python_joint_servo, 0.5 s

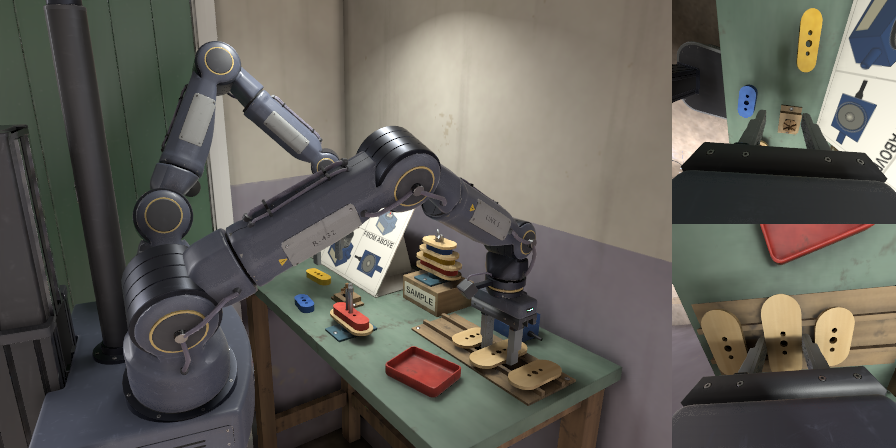R joints -5 64 0 59 -23 60 6, 624 -149 24, 0 0 -100, -19 98 0, 50. L joints 3 25 0 110 -28 47 -59, 424 244 104, -1 0 -100, 97 23 -1, 50. Torso joints 486. Base. Camera 68 -819 528, 32 90 -29, 94 -34 -2
right.servo_j([-0.080, 1.119, 0.004, 1.038, -0.406, 1.050, 0.110])
right.gripper.move(0.050)
left.servo_j([0.047, 0.444, 0.005, 1.925, -0.487, 0.822, -1.035])
left.gripper.move(0.050)
torso.move(0.486)
base.move(0.000, 0.000, 0.000)

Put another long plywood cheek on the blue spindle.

right.servo_j([-0.080, 1.119, 0.003, 1.039, -0.406, 1.050, 0.110])
right.gripper.move(0.040)
left.servo_j([0.305, 0.536, -0.045, 1.826, -0.480, 0.716, -1.289])
